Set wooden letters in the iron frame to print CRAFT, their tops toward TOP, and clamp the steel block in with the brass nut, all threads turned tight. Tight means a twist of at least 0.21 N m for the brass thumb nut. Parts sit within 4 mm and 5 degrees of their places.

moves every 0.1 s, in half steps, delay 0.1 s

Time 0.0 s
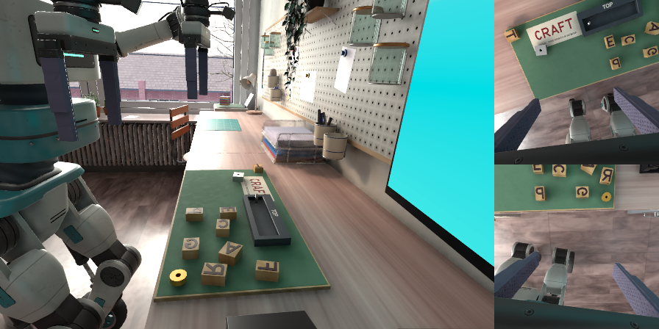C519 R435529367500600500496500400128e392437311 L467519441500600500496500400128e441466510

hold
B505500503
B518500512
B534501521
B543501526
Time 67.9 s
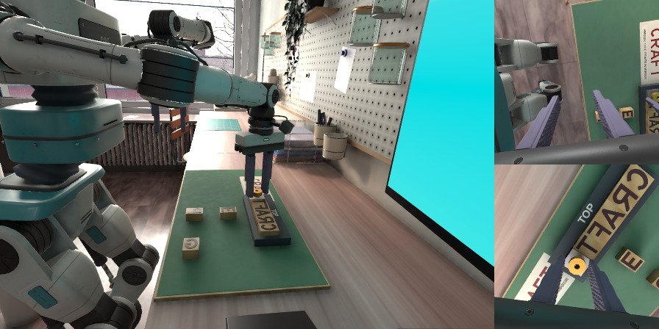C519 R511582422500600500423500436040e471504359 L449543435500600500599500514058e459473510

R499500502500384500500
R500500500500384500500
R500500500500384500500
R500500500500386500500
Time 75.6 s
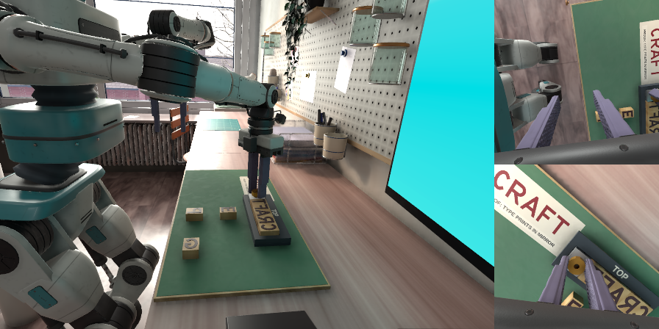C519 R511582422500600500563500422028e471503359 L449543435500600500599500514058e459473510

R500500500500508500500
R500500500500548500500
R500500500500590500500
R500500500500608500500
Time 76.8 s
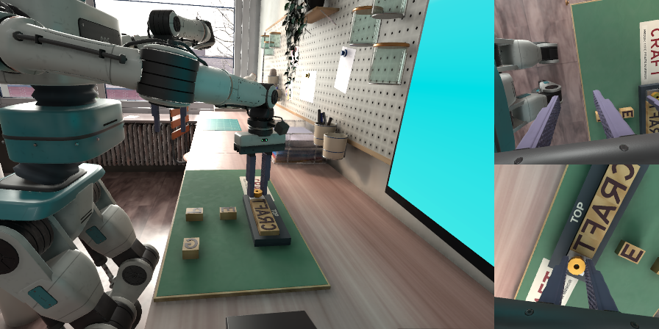C519 R511583421500600500405500469028e471505359 L449543435500600500599500514058e459473510

R502500501500612500500
R502500501500612500500
R502500501500612500500
R502500501500612500500
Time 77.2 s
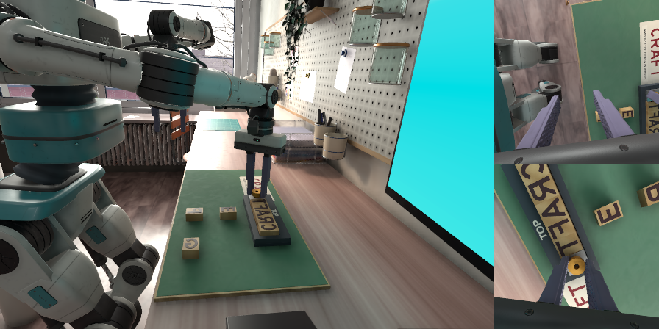C519 R511583421500600500414500550028e471506359 L448543435500600500599500514058e459473510

R502500501500610500500
R502500501500610500500
R502500501498612499500
R502500501498612499500
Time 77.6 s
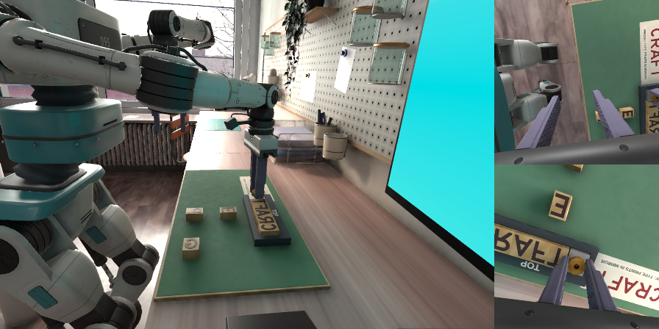C519 R511583422500600500480500598028e471507359 L448543435500600500599500514058e459473510

R502500501498610499500
R503500499498600499500
R503500499500586500500
R503500499500570500500
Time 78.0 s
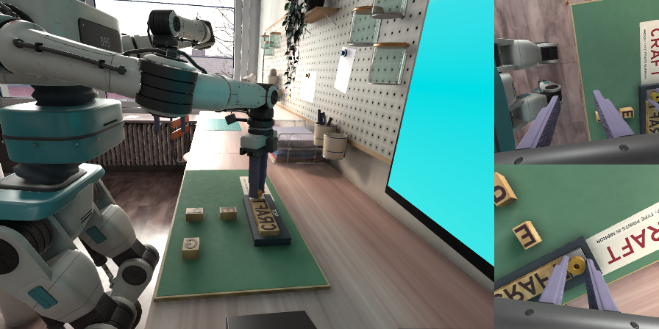C519 R511583422500600500554500584028e470508359 L449543435500600500599500514058e459473510

R502500501500554500500
R499500502500530500500
hold
R502500501500504500500
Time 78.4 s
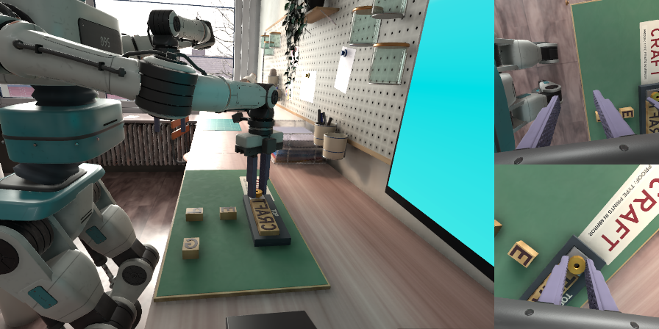C519 R511583421500600500577500563029e470509359 L449543435500600500599500514058e459473510

hold
hold
R500500500500500500511
hold
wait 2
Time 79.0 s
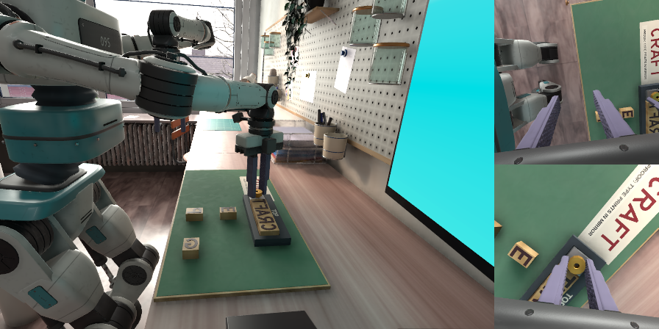C519 R511583421500600500578500563029e470509359 L449543435500600500599500514058e459473510

hold
hold
R500498500500500500540
R500484500500500500540
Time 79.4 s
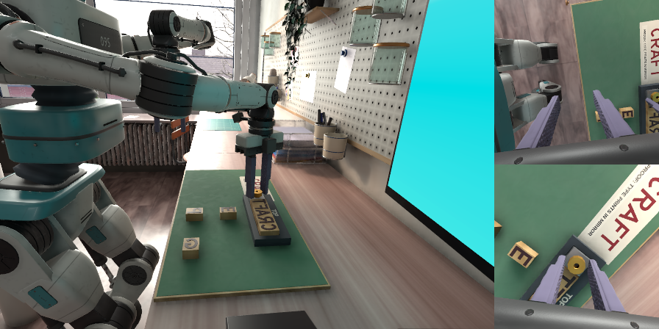C519 R511583421500600500578500563050e470509359 L449543435500600500599500514058e459473510

R500466500500500500529
R496440498
R489418494
R479408488e504466477
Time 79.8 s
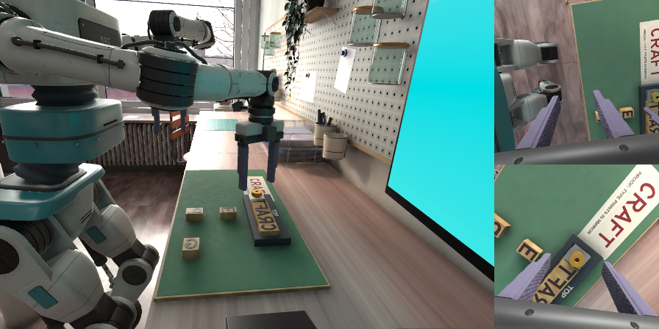C519 R511573421500600500578500563090e471505358 L449543435500600500599500514058e459473510

R470414484
R474436486
R482462490
R493482496
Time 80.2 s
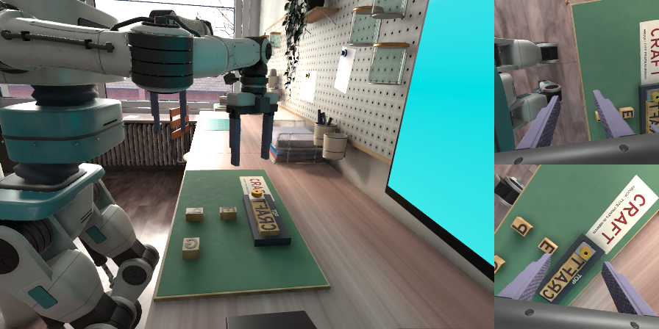C519 R505556418500600500578499563090e471498352 L448543435500600500599500514058e459473510

hold
hold
hold
hold
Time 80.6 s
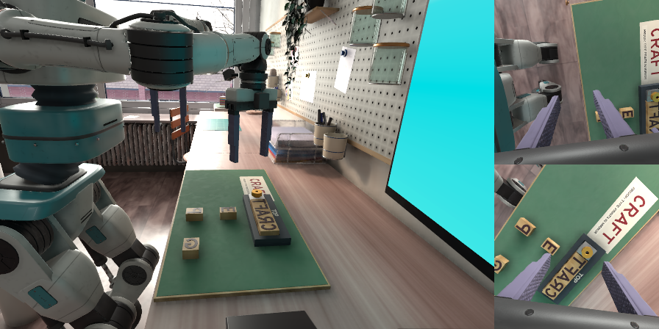C519 R505555418500600500578500563090e471497352 L449543435500600500599500514058e459473510

hold
hold
hold
hold
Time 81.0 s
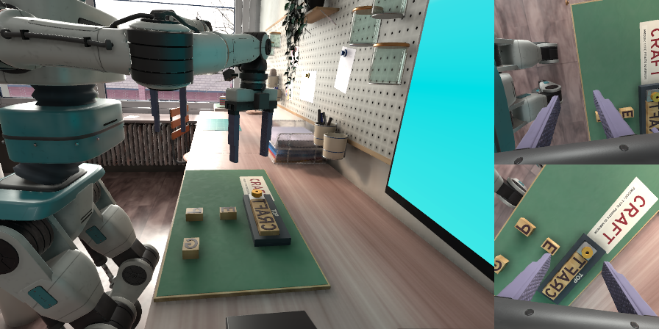C519 R505555418500600500578500563090e471497352 L449543435500600500599500514058e459473510

hold
hold
hold
hold
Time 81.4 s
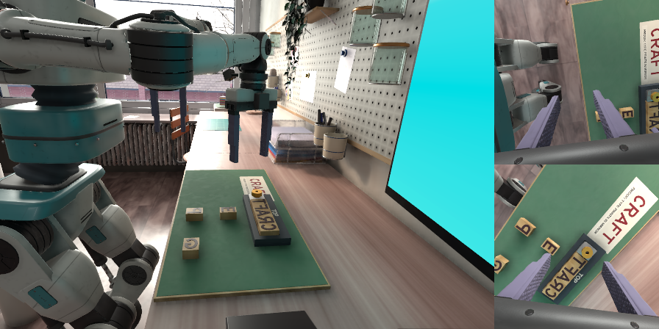C519 R505555418500600500578500563090e471497352 L449543435500600500599500514058e459473510

done
